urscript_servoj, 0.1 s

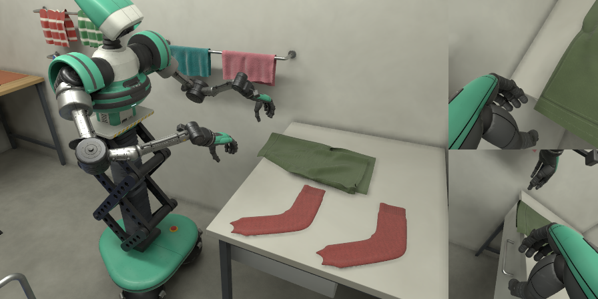R joints 52 34 -62 97 80 -47 -32, 470 35 292, 7 25 -97, 23 94 26, 45, tips 15 17 124, 21 77 125, 4 77 125, -13 77 122, -28 79 109. L joints 27 34 -17 106 0 -103 66, 520 356 327, 4 7 -100, -58 -81 -9, 45, tips 15 -16 125, 21 -77 125, 4 -77 125, -12 -78 122, -27 -80 109. Torso joints 292. Base. Camera 1024 -969 976, -41 76 -50, 89 46 -4
servoj([0.9009, 0.5919, -1.0849, 1.6952, 1.3970, -0.8282, -0.5519]) # right
rq_move(136) # right
set_thumb([0.015, 0.017, 0.124]) # right
set_index([0.021, 0.077, 0.125]) # right
set_middle([0.004, 0.077, 0.125]) # right
set_ring([-0.013, 0.077, 0.122]) # right
set_little([-0.028, 0.079, 0.109]) # right
servoj([0.4755, 0.5984, -0.2957, 1.8547, -0.0034, -1.7907, 1.1449]) # left
rq_move(135) # left
set_thumb([0.015, -0.016, 0.125]) # left
set_index([0.021, -0.077, 0.125]) # left
set_middle([0.004, -0.077, 0.125]) # left
set_ring([-0.012, -0.078, 0.122]) # left
set_little([-0.027, -0.080, 0.109]) # left
set_torso([0.292])
set_base([0.000, 0.000, 0.0000])

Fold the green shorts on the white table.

servoj([0.9005, 0.5934, -1.0850, 1.6985, 1.3954, -0.8279, -0.5497]) # right
set_ring([-0.013, 0.078, 0.122]) # right
set_little([-0.027, 0.079, 0.109]) # right
servoj([0.4348, 0.6182, -0.2927, 1.8960, -0.0118, -1.7554, 1.1498]) # left
set_thumb([0.015, -0.016, 0.124]) # left
